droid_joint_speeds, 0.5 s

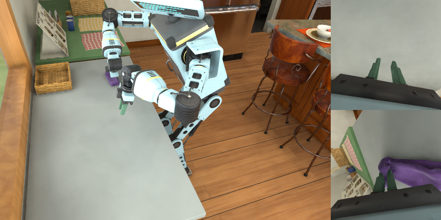R joints 120 22 -125 110 -101 106 -93, 421 -252 839, 3 -74 -67, -3 67 -74, 8. L joints 112 62 -85 128 75 -86 65, 452 262 941, 26 0 -97, 3 100 1, 30. Torso joints 409. Base. Camera 596 1180 1741, -28 -70 -65, -94 33 5

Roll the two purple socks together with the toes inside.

[0.00, -0.01, -0.01, 0.02, -0.03, 0.00, 0.01, 0.85, 0.00, 0.01, 0.00, -0.01, 0.00, 0.01, -0.02, 0.73, 0.000, 0.000, 0.000, 0.000]
